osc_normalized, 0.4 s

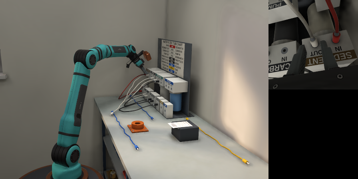R 764 508 218, 60 -5 -80, 7 100 -1, 30. Camera -33 -1621 623, 30 92 -24, 95 -31 0

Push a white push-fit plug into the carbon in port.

[-0.437, -0.201, 0.160, 0.026, 0.095, -0.354, 0.46]
